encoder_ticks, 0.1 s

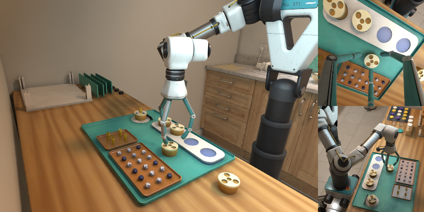R joints 51 39 -69 117 62 -98 -17, 487 -122 65, -1 0 -100, 5 100 0, 68, tips 0 -40 199, 35 20 199, -35 20 199. Torso joints 483. Base. Camera 901 371 414, -55 -76 -35, -82 57 4
2633,2489,1264,3374,2748,928,1854,68,0,-40,199,35,20,199,-35,20,199,483,0,0,2048

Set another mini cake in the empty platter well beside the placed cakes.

2638,2468,1251,3342,2736,943,1813,68,0,-40,199,35,19,199,-35,20,199,483,0,0,2048
